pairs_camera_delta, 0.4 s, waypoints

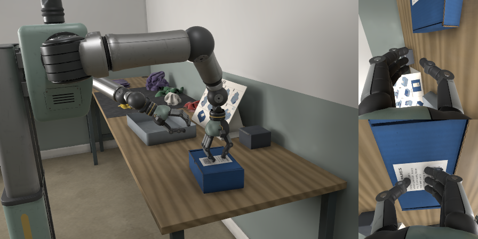R 147 138 1291, 3 96 28, -98 8 -17, 30, tips 0 -26 146, 23 21 147, 0 22 147, -23 21 146. L 19 35 1449, 86 50 10, -50 82 29, 23, tips 0 12 145, 23 -29 147, 0 -29 146, -23 -29 147. Base. Camera 1425, -5 -96 -29

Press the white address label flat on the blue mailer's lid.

R: position x=-4 y=+1 z=-1 rotation rx=-0.3 ry=-0.5 rz=+0.9 grip=-5 thumb thumb_x=+0 thumb_y=+5 thumb_z=-1 index index_x=+0 index_y=+0 index_z=+0 middle middle_x=+0 middle_y=-1 middle_z=-1 ring ring_x=+0 ring_y=+0 ring_z=+0 | L: position x=-4 y=-37 z=+54 rotation rx=-0.2 ry=+0.0 rz=+0.2 grip=-1 thumb thumb_x=+0 thumb_y=+0 thumb_z=+0 index index_x=+0 index_y=+0 index_z=+0 middle middle_x=+0 middle_y=+0 middle_z=+0 ring ring_x=+0 ring_y=+0 ring_z=+0 | base forward=+0 left=+0 turn_left=+0.0
